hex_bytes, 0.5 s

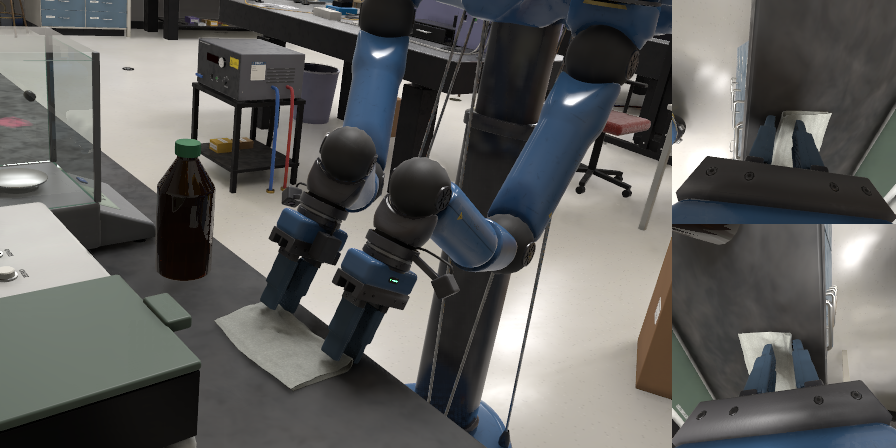R -22 470 850, -32 91 -25, 70 41 58, 26. L 65 471 744, -32 91 -26, -71 -41 -58, 26. Camera 492, 4 38 92, 99 -12 0

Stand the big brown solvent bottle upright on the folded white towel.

82871265A8067AF882B8A7FA86765A74781B809B8A
